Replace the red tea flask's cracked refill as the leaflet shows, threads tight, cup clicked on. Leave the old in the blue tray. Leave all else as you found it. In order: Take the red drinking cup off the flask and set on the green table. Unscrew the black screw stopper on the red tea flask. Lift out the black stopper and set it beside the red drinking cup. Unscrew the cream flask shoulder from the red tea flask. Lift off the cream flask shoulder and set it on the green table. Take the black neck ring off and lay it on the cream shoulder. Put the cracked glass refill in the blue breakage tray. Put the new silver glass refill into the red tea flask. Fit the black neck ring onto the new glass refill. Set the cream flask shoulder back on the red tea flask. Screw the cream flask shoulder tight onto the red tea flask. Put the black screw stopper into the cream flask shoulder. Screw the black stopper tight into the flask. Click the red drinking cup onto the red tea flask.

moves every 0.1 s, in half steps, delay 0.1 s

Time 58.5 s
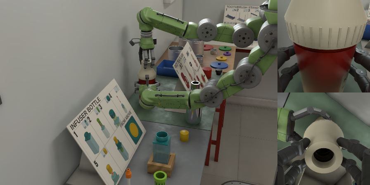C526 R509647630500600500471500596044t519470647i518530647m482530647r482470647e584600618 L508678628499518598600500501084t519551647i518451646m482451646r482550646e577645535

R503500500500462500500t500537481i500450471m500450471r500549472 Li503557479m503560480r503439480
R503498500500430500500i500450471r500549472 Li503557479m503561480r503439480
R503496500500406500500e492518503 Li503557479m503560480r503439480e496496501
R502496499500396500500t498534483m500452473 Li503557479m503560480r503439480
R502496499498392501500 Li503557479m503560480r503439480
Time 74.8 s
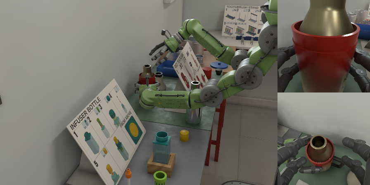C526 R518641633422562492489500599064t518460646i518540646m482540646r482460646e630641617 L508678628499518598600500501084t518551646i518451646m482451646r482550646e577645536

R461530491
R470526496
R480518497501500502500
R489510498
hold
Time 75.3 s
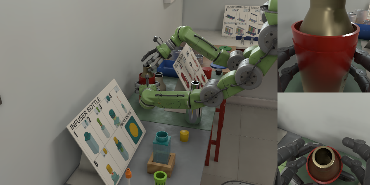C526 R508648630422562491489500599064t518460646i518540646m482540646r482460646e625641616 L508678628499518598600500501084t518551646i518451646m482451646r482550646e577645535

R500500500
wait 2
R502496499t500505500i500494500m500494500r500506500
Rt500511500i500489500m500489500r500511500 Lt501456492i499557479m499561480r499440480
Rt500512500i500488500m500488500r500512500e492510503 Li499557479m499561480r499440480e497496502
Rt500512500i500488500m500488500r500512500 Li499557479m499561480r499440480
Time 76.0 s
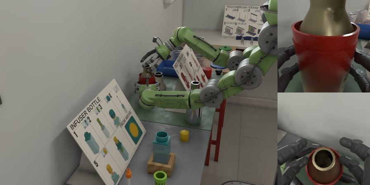C526 R507649630422561491489500599049t518468646i518533647m482533646r482467646e624641616 L508678628499518598600500501084t518551647i518451646m482451646r482550646e577645535

Rt500501500i500497500m500498500r500502500 Li499557479m499561480r499439480
Rt500506499i500489498m500490498r500510498 Li499557479m499561480r499439480
Rt500512496i500482494m500481494r500519494
R502498499t500517494i500476491m500474491r500526491
Rr500525491
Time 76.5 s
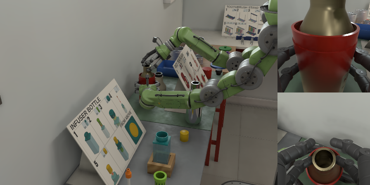C526 R507649630422562491489500599016t518482644i518514643m482526646r482474646e624643616 L508678628499518598600500501084t519551647i518451646m482451646r482550646e577645536

Rt500505498i500492497
Rt500500501i500500501m500477492r500523492
Rt500489506i500519508m500496501r500504501
Rt500489505m500495501r500505501
Rm500494501r500506501
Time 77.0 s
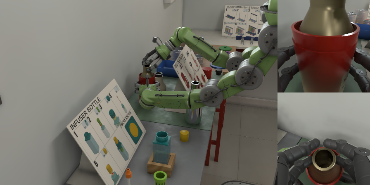C526 R507648630422561491489500599013t518484645i518512644m482527647r482473647e624643616 L508678628499518598600500501084t519551647i518451646m482451646r482550646e577645536

Rt500497501m500492500r500508500
Rm500491499r500509499
Rm500490498r500509498
R502494499m500490497r500510497
R502484499m500489497r500511497
R500462500m500488496r500512496
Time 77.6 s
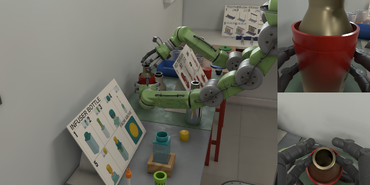C526 R507648630422562491489500599028t518478647i518522646m482526648r482474648e624643616 L508678628499518598600500501084t519551647i518451646m482451646r482550646e577645536

R502438499m500487496
R502418499r500513496
R502410499m500486495r500514496
R502406499m500485495r500515495
R503404500m500485495
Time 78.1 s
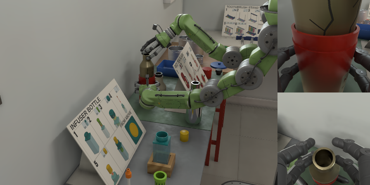C526 R507630630422561492489500599028t518478647i518522646m482526648r482474648e619636618 L508678628499518598600500501084t519551647i518451646m482451646r482550646e577645535

R503404500m500484495r500516495
R503406500m500483494r500516495e460450513 Le497496502
R507410510r500517494e463450517
R512418524m500482494r500518494
R522438545m500481494
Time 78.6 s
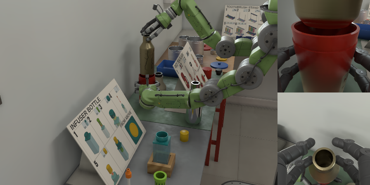C526 R508605631422561491489500599028t518478647i518522646m482526647r482474647e610623621 L508678628499518598600500501084t519551647i518451646m482451646r482550646e577644536

R532460566499502498500r500519494
R538482581499506498500m500480493
R540500587499510498500m500479493r500520493
R541510589499516498500m500478493r500521493
R542514588500520497500m500478492
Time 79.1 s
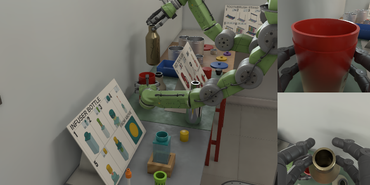C526 R516599651422562495494501600028t518478647i518522646m482526647r482474647e611617629 L508678628499518598600500501084t519551647i518451646m482451646r482550646e577644536

R541518586500522497500m500477492r500522493
R541520586502522499500m500476492
R540522584502522499500r500523492
R540524584500522497500m500475491r500524492
R540526584500522497500
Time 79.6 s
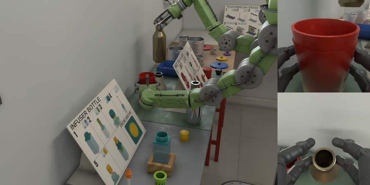C526 R527605675423564510514501599028t518478647i518522646m482526647r482475647e618620635 L508678628499518598600500501084t519551647i518451646m482451646r482550646e577644536

R540528584502522499500m500474491r500525492
R539528583502522499500m500473490r500525491
R539528583500522500500r500526491
R539528583501524502500m500472490
R539530583503524500500r500527490
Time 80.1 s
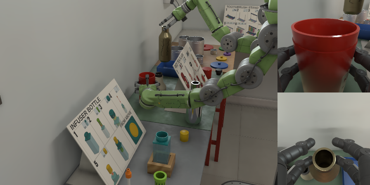C526 R537613698427564525533501594028t518478647i518522646m482526647r482475647e624623640 L508678628499518598600500501084t519551647i518451646m482451646r482550646e577644536

R538532581503522500500m500471489r500528490
R538532581502522503500m500470489
R539532580502522503500r500529489
R539532580502522503500m500469488
R537532577501518502500r500530489
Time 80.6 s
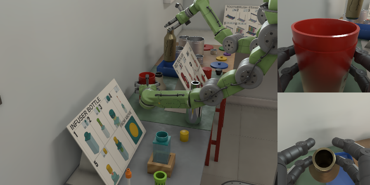C526 R548622721433563540551500586028t518478647i518522646m482525647r482475647e628626645 L508678628499518598600500501084t519551647i518451646m482451646r482550646e577644536

R534530569501514502500m500468488
R527522552503510500500m500468487r500531488
R517514534503506500500m500467487r500532488
R508504514
Rm500467486r500533487
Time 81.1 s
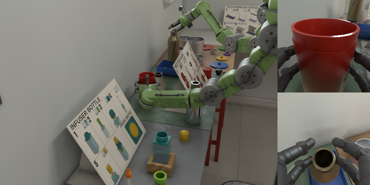C526 R555629736437562547559500580028t518478647i518522646m482525647r482474647e630628650 L508678628498518598600500501084t519551647i518451646m482451646r482550646e577644536

R502496496m500466486
Rr500534486
Rm500465485
Rr500535486
Rr500536485
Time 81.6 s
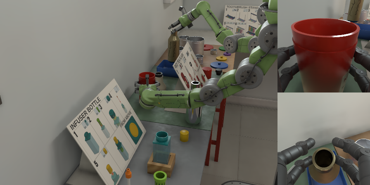C526 R555629736437561547559500580028t518478647i518522646m482525647r482474647e631628650 L508678628499518598600500501084t519551647i518451646m482451646r482550646e577644536

Rm500464484
hold
R500500497m500463483r500537484
R500510497
R502522496m500462483r500538483
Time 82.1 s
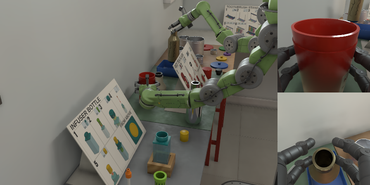C526 R555629737437561547559500580028t518478647i518522646m482525647r482475647e631628650 L508678628499518598600500501084t519551647i518451646m482451646r482550646e577644536

R502542496m500462482e502506496 Le498508501
R502556496
R501562494
R501556494
R502544496r500538482
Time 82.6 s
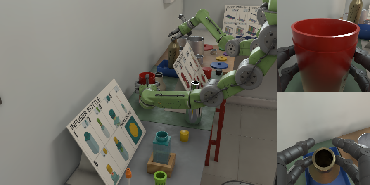C526 R555643736437562547559500580028t518478647i518522646m482525647r482475647e633632646 L508678628498518598600500501084t519551647i518451646m482451646r482550646e577645535

R502530496
R500516497
R500510497r500539482
hold
hold
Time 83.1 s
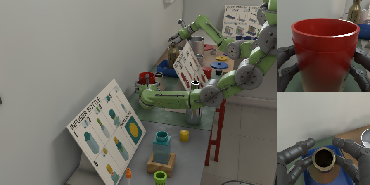C526 R555649736437561547559500580028t518478647i518522646m482525647r482475647e634635645 L508678628498518598600500501084t519551647i518451646m482451646r482550646e577645535

hold
hold
R500500497
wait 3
R500498497t500494500i500506500m500467484r500533484
R500496497t500488500i500512500m500473487r500527487
Rt500484500i500516500m500480490r500520490
Rt500483500i500518500m500488493r500512493
Rt500485500i500516500m500494496r500506496
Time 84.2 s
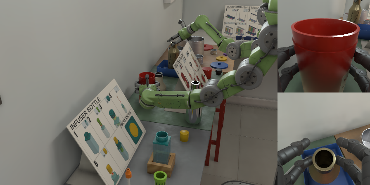C526 R555650736437562547559500580049t518467647i518532647m482526646r482475646e634636645 L508678628499518598600500501084t519551647i518451646m482451646r482550646e577645535

Rm500498498r500502498
Rm500501499r500498500
Rm500505500r500494501
R502496499m500508501r500490502
Rm500514502r500486502
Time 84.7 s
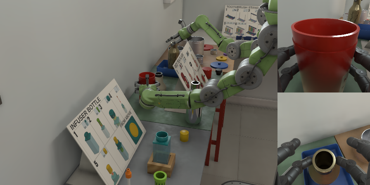C526 R554649736437561547559500580079t518452647i518548647m482528644r482471644e634635645 L508678628499518598600500501084t519551647i518451646m482451646r482550646e577645535

Rm500515502r500485502
Rm500512502r500488501
Rm500508501
R502496496t500504500i500496500m500496500r500505500
R505488494t500505500i500495500m500495500r500505500
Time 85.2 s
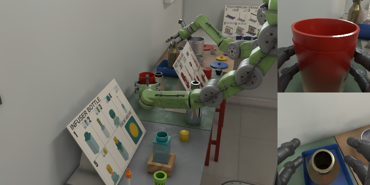C526 R555649736437561547559500580079t518452647i518548647m482546647r482453647e634635645 L508678628499518598600500501084t519551647i518451646m482451646r482550646e577645535

R509476489t500505500i500495500r500505500
R512458479t500505500i500495500m500497500r500503500
R513444466i500494500m500494500r500506500
R505438445499498498500t500500499i500499500m500499500r500501500
R495436427500494497500t500501500i500499500
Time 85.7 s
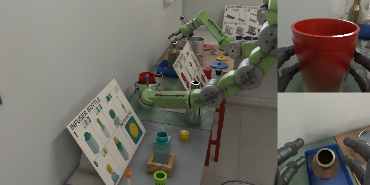C526 R557641732437561547560500580065t518459647i518541647m482540647r482460647e635634643 L508678628499518598600500501084t519551647i518451646m482451646r482550646e577645535

R488440413498490494500
R485448406499484491500t500501500
R483456399497480490500
R483462397497478490500
R485466396497476490500
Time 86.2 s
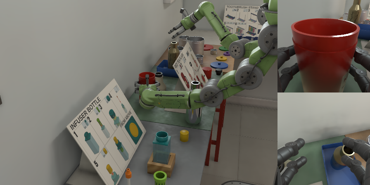C526 R554627709436565540551497586064t518460646i518540647m482540647r482460647e634631635 L508678628499518598600500501084t519551647i518451646m482451646r482550646e577645536

R487470394497474490500
R490474392497474490500
R491478391497474490500e499488474
R496484390497472490500e497498478
R497488389497472492500e493504480 Le498500501
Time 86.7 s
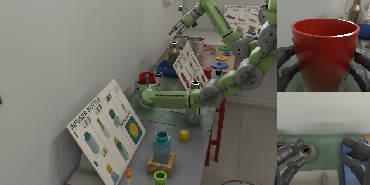C526 R551620681435571526531494595064t518460646i518540647m482540647r482460647e635627627 L508678628499518598600500501084t519551647i518451646m482451646r482550646e577645536

R500492390497474492500e497506478
R503498390497474492500e503500473
R507502389497472492500e504506475 Le498496501
R510506390497472492500e508506473
R511510391497472495500e515504470
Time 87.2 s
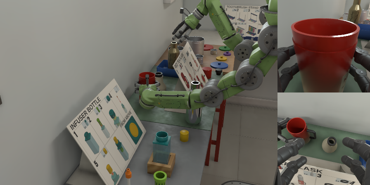C526 R551619652436576509507494600064t518460646i518540647m482540647r482460647e635629620 L508678628499518598600500501084t519551647i518451646m482451646r482550646e577645536

R514514392497472495500e522504469
R519516391497472495500e525506470
R521520392497472495500e528510473 Li501557479m501561480r501440480
R523524393495472496500e527516476 Li501557479m501561480r501440480e498500501
R525530397496472498500 Li501557479m501561480r501440480
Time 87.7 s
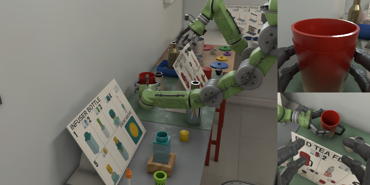C526 R555622624439579493483495598064t518460646i518540647m482540647r482460647e642631612 L509678628499518598600500501084t519551647i518451646m482451646r482550646e577645536

R528534397496472498500 Li501557479m501561480r501440480
R532538399496472498500 Li501557479m501561480r501440480
R534540403494472499500 Li501557479m501561480r501440480
R536542406496472501500 Li501557479m501561480r501440480
R538544412496474501500 Li501557479m501561480r501440480
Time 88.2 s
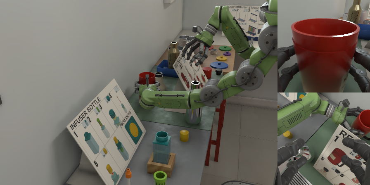C526 R562631597443579477460498592064t518460646i518540647m482540647r482460647e651637607 L509678628499518598600500501084t519551647i518451646m482451646r482550646e577645536

R535542424496478501500 Li501557479m501561480r501440480
R527532444497484500500 Li501557479m501561480r501440480
R517522466497488500500 Li501557479m501561480r501440480
R508510484 Li501557479m501561480r501440480
R504502495 Li501557479m501561480r501440480
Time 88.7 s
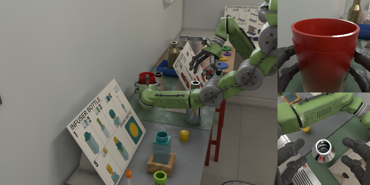C526 R570640579447578466445500583064t518460646i518540647m482540647r482460647e660643607 L509678628499518598600500501084t519551647i518451646m482451646r482550646e577645536

Li501557479m501561480r501440480
Li501557479m501561480r501440480
R499502498 Li501557479m501561480r501440480
R495510496 Li501557479m501561480r501440480
R489518495 Li501557479m501561480r501440480
R483530493 Li501557479m501561480r501440480
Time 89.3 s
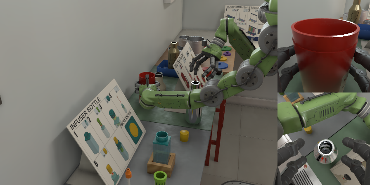C526 R570641579448578464444500583064t518460646i518540647m482540647r482460647e660643607 L509678628499518598600500501084t519551647i518451646m482451646r482550646e577645536

R477536489 Li501557479m501561480r501440480
R479534488 Li501557479m501561480r501440480
R482528488 Li501557479m501561480r501440480
R487520489 Li501557479m502561480r501440480
R493512493 Li501557479m502561480r502440480
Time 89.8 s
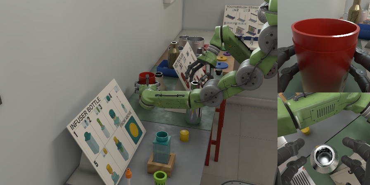C526 R564650576448578464444500583064t518460646i518540647m482540647r482460647e658647607 L509678628499518598600500501084t519551647i518451646m482451646r482550646e577645536

Li501557479m502561480r502440480
Li502557479m502561480r502440480
Li502557479m502561480r502440480
Li502557479m502561480r502440480
Li502557479m502561480r502440480
Li502557479m502561480r502440480
Li502557479m502561480r502440480
R503500500 Li502557479m502561480r502440480
Lt499456492i502557479m502561480r502440480
Li502557479m502561480r502440480
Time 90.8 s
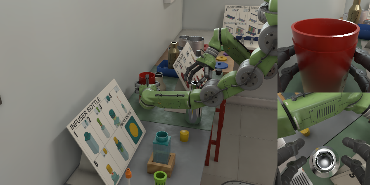C526 R563651575448578465444500583064t518460646i518540647m482540647r482460647e658647607 L509678628499518598600500501084t519551647i518451646m482451646r482550646e577645536

R500498500 Li502557479m502561480r502440480
Rt500501500i500499500m500499500r500501500 Li502557479m502561480r502440480
Rt500507500i500493500m500493500r500507500 Li502557479m502561480r502440480
Rt500512500i500488500m500488500r500512500 Li502557479m502561480r502440480
Rt500512500i500488500m500488500r500512500 Li502557479m502561480r502440480
Rt500512500i500488500m500488500r500512500 Li502557479m502561480r502440480
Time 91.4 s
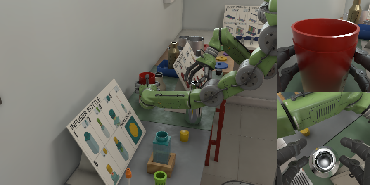C526 R563651575448578465444500583052t518466646i518534647m482535647r482465647e658647607 L509678628499518598600500501084t518551647i518451646m482451646r482550646e577645536

Rt500503500i500495499m500494499r500506499 Li502557479m502561480r502440480
Rt500508498i500487496m500486496r500514496 Li502557479m502561480r502440480
Rt500513495i500480493m500477492r500522492 Li502557479m502561480r502440480
Rt500515494i500478492m500473490r500526490 Li502557479m502561480r502440480
Ri500486494 Li502557479m502561480r502440480
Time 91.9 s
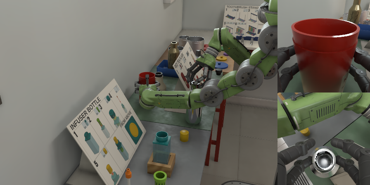C526 R563651575448578465444500583018t518482644i518516643m482526646r482474646e658647607 L509678628499518598600500501084t518551647i518451646m482451646r482550646e577645536

Rt500502499i500495498m500476491r500524491 Li502557479m502561480r502440480
Rt500488506i500518508m500496501r500504501 Li502557479m502561480r502440480
Rm500495500r500505501 Li502557479m502561480r502440480
Rm500494500 Li501557479m502561480r502440480
Rm500492499r500507499 Li501557479m502561480r502440480
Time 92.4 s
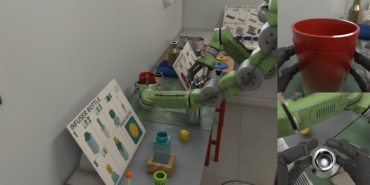C526 R563651575448578464444500583019t518481646i518516645m482527647r482473647e658647607 L509678628499518598600500501084t518551647i518451646m482451646r482550646e577645536

Rr500508499 Li501557479m502561480r502440480
Rm500491498r500509498 Li501557479m502561480r502440480
Rm500490498r500510498 Li501557479m502561480r502440480
Rm500489498r500511498 Li501557479m502561480r501440480
Rm500488497r500512497 Li501557479m501561480r501440480
Rr500512497 Li501557479m501561480r501440480
R502496499m500487496r500513497 Li501557479m501561480r501440480
R502490499m500486496r500513496 Li501557479m501561480r501440480
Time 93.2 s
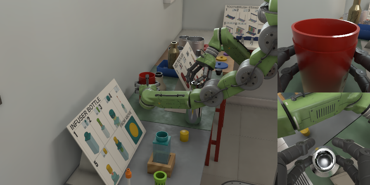C526 R563651576448578465444500583027t518478647i518522647m482527648r482474648e658647607 L509678628499518598600500501084t518551647i518451646m482451646r482550646e577645536

R496472498m500485496r500514496 Li501557479m501561480r501440480
R487450499m500484495r500515496 Li501557479m501561480r501440480
R476432500r500516495e440472491 Li501557479m501561480r501440480
R462422502m500483495 Li501557479m501561480r501440480
R449416504502502499500m500482494r500517495 Li501557479m501561480r501440480
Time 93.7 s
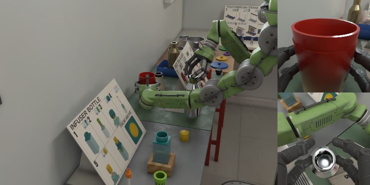C526 R559640575448578464444500583028t518478647i518522647m482526648r482474648e651643606 L509678628499518598600500501084t518551647i518451646m482451646r482550646e577645536

R443418506r500517494 Li501557479m501561480r501440480
R443420509500508500500m500481493r500518494 Li501557479m501561480r501440480
R443422513500516500500m500480493r500519494 Lt500456491i501557479m501561480r501440479
R442424519501524502500r500520494e431446490 Li501557479m501561480r501440479
R442424522501532502500m500479493r500520493e433448489 Li501557479m501561480r501440480e497498502
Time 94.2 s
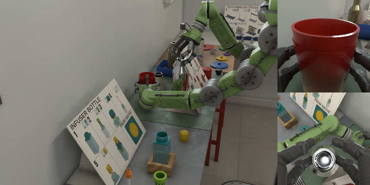C526 R543619578447579469451501587028t518478647i518522647m482526647r482474647e631628604 L509678628499518598600500502084t518551647i518451646m482451646r482550646e577645536

R440426526501536502500r500521493 Li501557479m501561480r501440480
R440428530500538503500m500478492 Li501557479m501561480r501440480
R442432536500536503500r500522492 Li501557479m501561480r501440480
R443436540500532503500m500477492r500523492 Li501557479m501561480r501440480
R443440550500524503500 Li501557479m501561480r501440480
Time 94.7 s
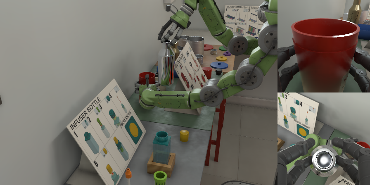C526 R527601587440579487480501598028t518478647i518522647m482526647r482474647e615613601 L508678628499518598600500502084t518551647i518451646m482451646r482550646e577644536

R444446559500514503500m500476491r500524491 Li501557479m501561480r501440480
R448456569m500475491 Li501557479m501561480r501440480
R451464576r500525491e453470538 Li501557479m501561480r501440480
R457478584502502503500m500474490r500526490 Li501557479m501561480r501440480
R465492589m500473490 Li501557479m501561480r501440480
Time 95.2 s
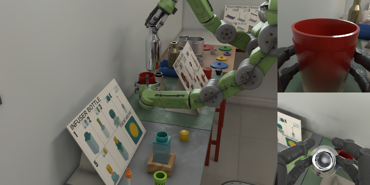C526 R512589604438578492489501599028t518478647i518522647m482526647r482475647e602599607 L508678628498518598600500502084t518551647i518451646m482451646r482550646e577645536

R472512588m500473489r500527490 Li501557479m501561480r501440480
R480532585m500472489 Li501557479m501561480r501440480
R488550572r500528489 Li501557479m501561480r501440480
R495562555m500471489 Li501557479m501561480r501440480
R499558537m500471488r500529489 Li501557479m501561480r501440480
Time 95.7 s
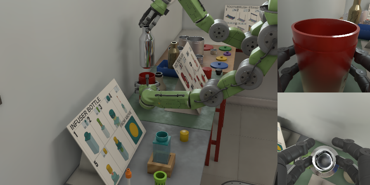C526 R506596626438578493489500599028t518478647i518522647m482525647r482475647e598601618 L508678628499518598600500502084t518551647i518451646m482451646r482550646e577645535

R502544520m500470488r500529488 Li501557479m501561480r501440480
R503524508r500530488 Li501557479m501561480r501440480
Rm500469487 Li501557479m501561480r501440480
R502500499r500531488 Li501557479m501561480r501440480
Rm500468486r500531487 Li501557479m501561480r501440480
